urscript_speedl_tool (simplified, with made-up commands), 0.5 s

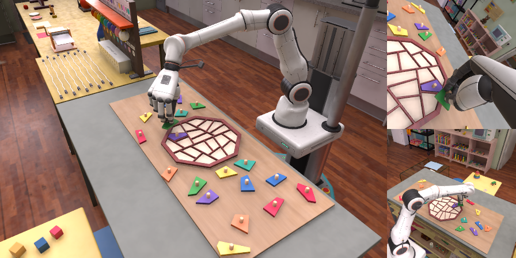R -109 702 1015, -4 100 1, -34 -1 -94, 2, tips 21 55 177, 34 79 178, 9 78 178, -14 58 87, -30 57 79. Base. Camera 797, -1 60 80, 100 1 0

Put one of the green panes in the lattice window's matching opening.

speedl(in_tool([0.195, 0.075, -0.001, -0.02, 0.01, -1.39]), a=5)
rq_move(255)
set_thumb([0.000, 0.000, 0.000])
set_index([0.000, 0.000, 0.000])
set_middle([0.000, 0.000, 0.000])
set_ring([0.000, 0.000, 0.000])
set_little([0.000, 0.000, 0.000])
set_base([0.000, 0.000, 0.000])
